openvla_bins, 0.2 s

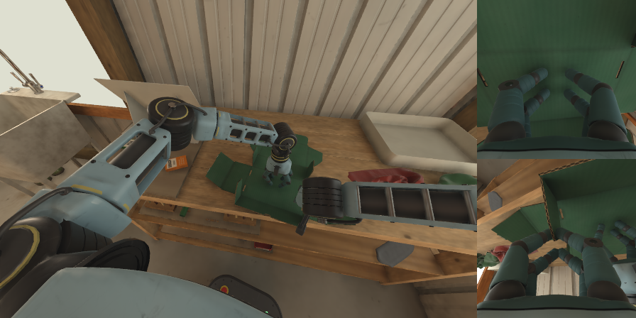R 225 131 494, 32 27 91, -82 -39 41, 0, tips 18 -7 130, 19 5 130, -19 8 129, -19 -2 129. L 152 85 634, 9 68 72, 92 22 -32, 24, tips 19 20 131, 19 -21 132, -19 -19 131, -19 20 131. Base. Head 22 48. Camera 1398, 0 -67 -74

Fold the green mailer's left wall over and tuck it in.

132 123 138 138 126 122 0 128 128 128 128 128 128 128 128 128 128 128 128 128 128 128 128 128 128 64 128 128 128 128 128 128 128 128 128 128 128 128 128 128 128 128 128
